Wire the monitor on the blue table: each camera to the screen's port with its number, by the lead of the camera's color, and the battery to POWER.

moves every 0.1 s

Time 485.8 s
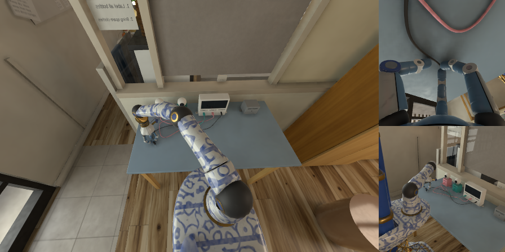C553 R437691363511597479545476414017t500467636i508499639m492504639e495600338

hold
hold
hold
Rt500502497
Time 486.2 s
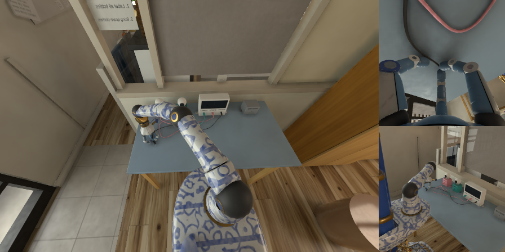C553 R437691363511597479545476414019t500465636i508499637m492503638e495600338

Rt500505496
Rt500506497
hold
hold
hold
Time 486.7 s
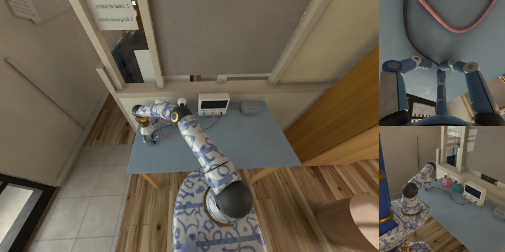C553 R437691363511597479545476414014t500471633i508499637m492503638e495600338

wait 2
Rt500496502i490500494m508497494
Rt500499501i487499491m512495491
Rt500502499i484497488m515493488
Rt500505498i483497488m516493487
hold
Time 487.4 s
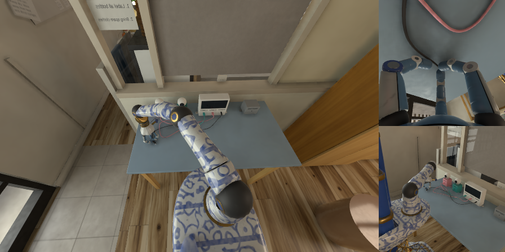C553 R437691363511597479545476414014t500472633i508496635m492501636e495600338

R500500500
R500501500
hold
Rm516495489
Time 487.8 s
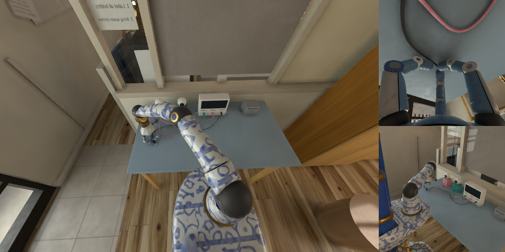C553 R437692363511597479545476414013t500474632i507495635m492500636e495600338

hold
R500499500
R500498500
R500496500
R500493499
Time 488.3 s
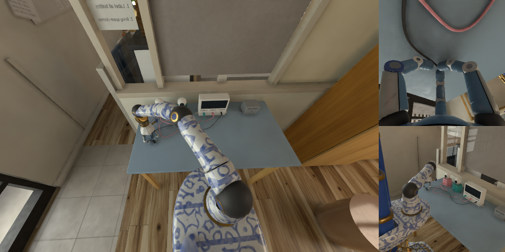C553 R437691363511597479545476414013t500474632i507495635m492500636e495600338

R500490499
R500488500
R500487501
R500487500
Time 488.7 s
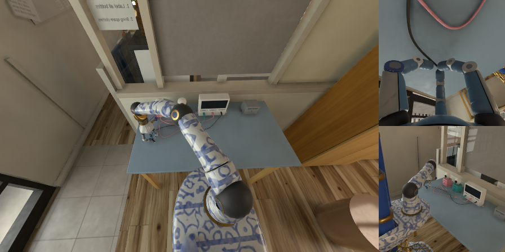C553 R437686363511597479545476414013t500474632i507495635m492500636e495597337

R500489500
R500492500
R501495500
R501497500
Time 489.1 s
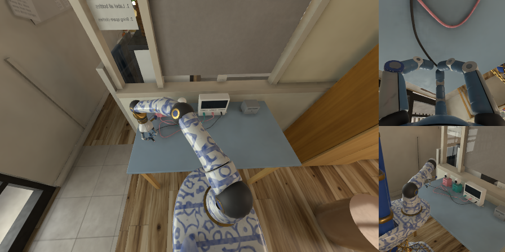C553 R437683363511597479545476414013t500474632i507495635m492500636e496595337

hold
hold
R501497500
R506493500500499500500
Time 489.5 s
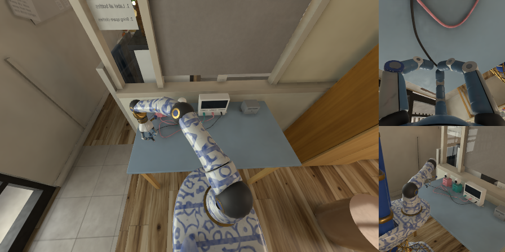C553 R438682363511597479545476414013t500474632i507495635m492500636e496594337

R522490501502494501500
R540489503505488502500
R552491503507482503500
R557494502508477503500
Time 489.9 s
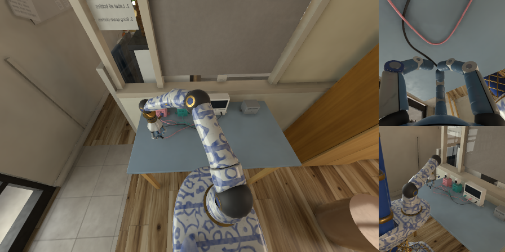C553 R456678365511599490564485424012t500474632i507495635m492500636e510580339

R557496502508473502500
R555497502509471500500
R552498502509470499500
R549498501509470498500
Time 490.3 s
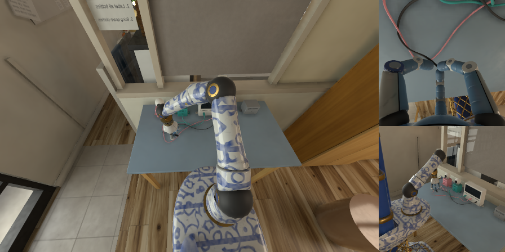C553 R479677366511599509590494457012t500474632i507495635m492500636e528565335

R546498502508471497500
R545498502507471496500
R544499502507471495500
R543499502507472494500
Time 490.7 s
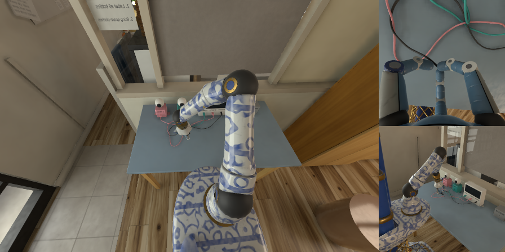C553 R499677368509596526600491500012t500474632i507495635m492500636e539555328

R543498503506472493500
R542498504505473492500
R542499505504473492500
R542500506504473492500
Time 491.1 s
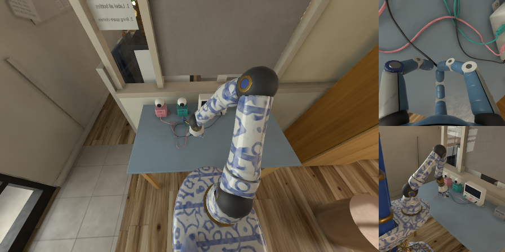C553 R517676370507593536589478539012t500474632i507495635m492500636e546549321

R542500507503473491500
R542499508503473491500
R543499508502473491500
R544500508502473491500
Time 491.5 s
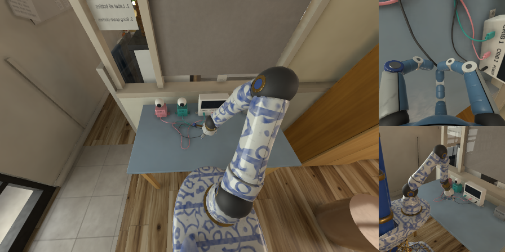C553 R536676374503591542562465570012t500474632i507495635m492500636e554547317

R546500510502473490500
R548500510501473490500
R549499511501474491500
R533499507500484495500
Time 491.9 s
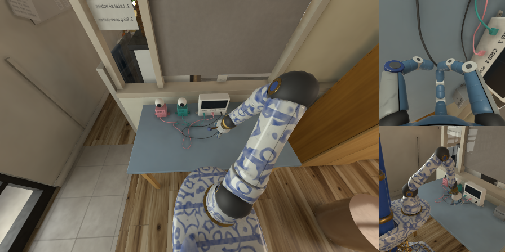C553 R556676378499590544526458587012t500474632i507495635m492500636e564548313

R511499502500495498500
hold
hold
R500500500500500500500
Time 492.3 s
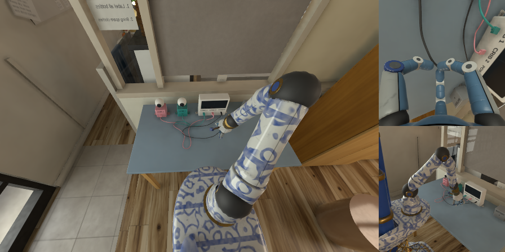C553 R557676378499590544524458587012t500474632i507495635m492500636e565548313

R500500500
hold
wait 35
R506501500499501500500
R514503500498501500500
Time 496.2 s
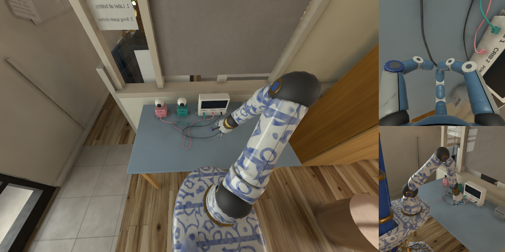C553 R558676378499590543524458588012t500474632i507495635m492500636e565548313

R524506501495503499500
R533509502493505498500
R537512503491506497500
R539515502490507496500
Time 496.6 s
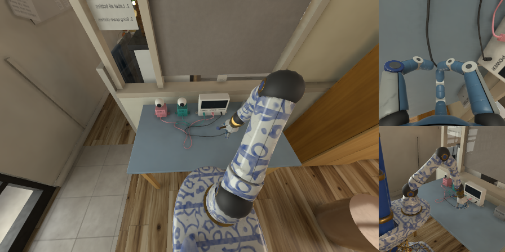C553 R571680379503594534529467590012t500474632i507495635m492500636e558550319

R537518503491507496500
R532522502493506497500m515496489
R523521501
R514517500499501498500
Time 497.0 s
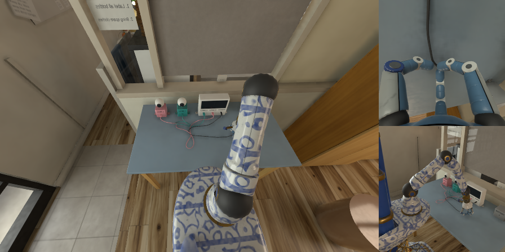C553 R585689380508597524535475590012t500474632i507495635m492500636e555559329

R507510500
R502505500
R500502500
hold
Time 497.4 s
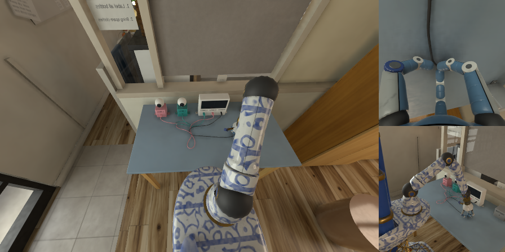C553 R586692380510597524535474590012t500474632i507495635m492500636e557562330

hold
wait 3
R500501500
hold
R501502500
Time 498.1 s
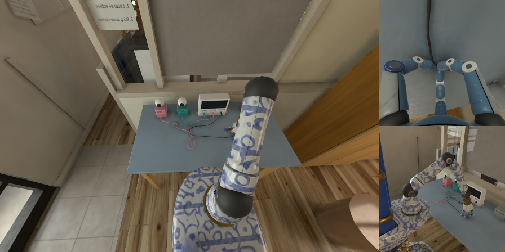C553 R586692380510597524535474590012t500474632i507495635m492500636e557562331

R500502500
R500502500
R500502500
R500502500
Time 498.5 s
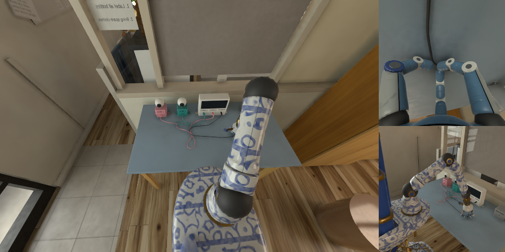C553 R586693380510597524535474590012t500474632i507495635m492500636e558562331

R500502500
R500500500
Rt500496502i489503494m511498493
Rt500496501
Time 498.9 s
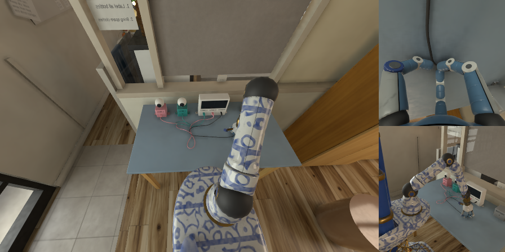C553 R586693380510597524535474590013t500473633i507495635m492500636e558563331

Rt500497501
Ri488502493m512497492
Rt500500501i487502493
Rt500501500i486501492m513496491
Ri486501491m514496490
Rt500501499i487499491
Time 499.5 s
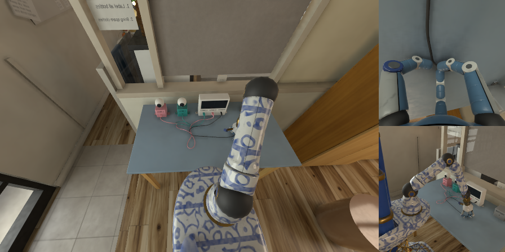C553 R586693380510597524535474590013t500472633i507495635m493500636e558563331

R500499500t500502500i493502494m508499493
Rt500504500i504509497m496506496
R500498499t500505500i512514498m488510497
Ri514514499m487511498
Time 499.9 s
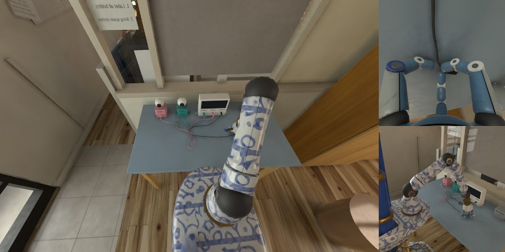C553 R586693380510597524535474590018t500476632i513504632m487506632e558562331

R500497500t500502500i513513500m489509499
R500496501i505507500m495504500
R500493500i501503500m499501500
R501488501501500500500
